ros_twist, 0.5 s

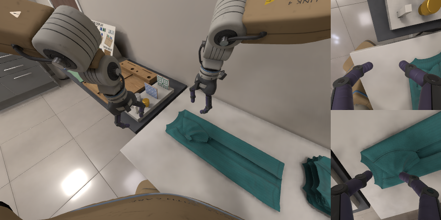R 438 -104 149, 2 1 -100, -87 -49 -2, 50, tips 0 -34 146, 0 33 147. L 354 154 129, 12 -8 -99, 71 -69 14, 49, tips 0 33 146, 0 -33 146. Base. Head 5 49. Camera 106 7 495, 65 5 -76, 8 -100 0

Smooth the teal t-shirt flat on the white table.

right_twist: {linear: {x: 0.049, y: 0.007, z: -0.023}, angular: {x: -0.09, y: -0.06, z: 0.18}}
right_gripper: {position: 0.050}
right_thumb: {thumb_x: 0.000, thumb_y: 0.000, thumb_z: 0.000}
right_index: {index_x: 0.000, index_y: 0.000, index_z: 0.000}
left_twist: {linear: {x: 0.006, y: -0.075, z: -0.009}, angular: {x: -0.18, y: 0.05, z: 0.66}}
left_gripper: {position: 0.050}
left_thumb: {thumb_x: 0.000, thumb_y: 0.000, thumb_z: 0.000}
left_index: {index_x: 0.000, index_y: 0.000, index_z: 0.000}
cmd_vel: {linear: {x: 0.000, y: 0.000}, angular: {z: 0.000}}
head: {pan: 0.00, tilt: 0.00}
